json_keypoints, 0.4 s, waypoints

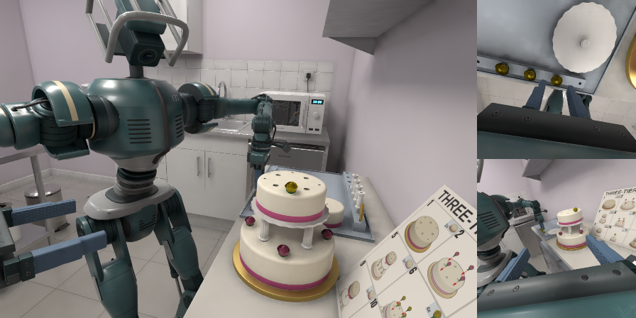R 394 -318 238, 8 99 -9, 100 -8 0, 110. L 282 289 79, 1 0 -100, 38 -93 0, 41. Base. Camera 757 -429 438, -59 75 -30, 77 63 4
{"right": {"points": [384.5, -437.2, 249.2, 328.9, -313.0, 238.0, 458.5, -323.0, 238.6]}, "left": {"points": [281.5, 288.6, 199.5, 293.7, 260.9, 79.5, 270.9, 317.2, 79.5]}, "base": [0.0, 0.0, 0.000]}

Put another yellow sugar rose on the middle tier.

{"left": {"points": [281.7, 287.3, 160.9, 293.7, 259.6, 40.9, 270.9, 315.9, 41.0]}, "base": [0.0, 0.2, 0.000]}
